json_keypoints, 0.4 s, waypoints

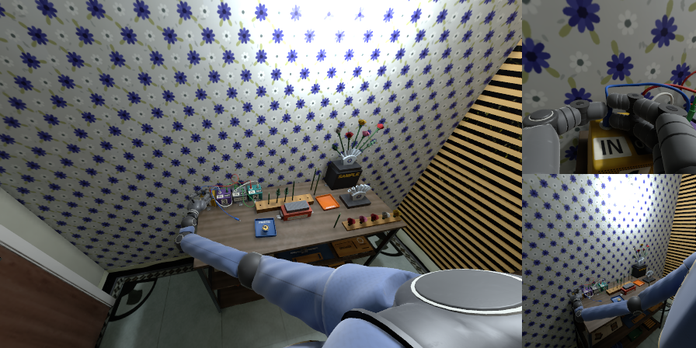R 1044 42 98, 93 -36 -7, -35 -93 8, 0, tips 0 -14 159, 15 6 160, -15 11 161. Base. Head -20 38. Camera 138 -31 900, 74 -27 -62, -34 -94 0
{"arm": {"points": [932.2, 85.3, 106.0, 1047.5, 51.7, 97.3, 1040.5, 33.1, 98.9], "thumb": [0.0, -13.5, 159.0], "index": [15.2, 6.1, 160.1], "middle": [-15.2, 11.0, 160.7]}, "base": [0.0, 0.0, 0.000], "head": [-0.352, 0.666]}

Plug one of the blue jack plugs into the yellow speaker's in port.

{"arm": {"points": [922.1, 86.6, 108.2, 1041.0, 63.4, 98.0, 1027.3, 26.1, 100.8], "thumb": [0.0, -22.5, 159.0], "index": [15.2, 21.8, 160.5], "middle": [-15.2, 20.4, 160.4]}, "base": [0.4, -0.5, 0.000], "head": [-0.341, 0.669]}
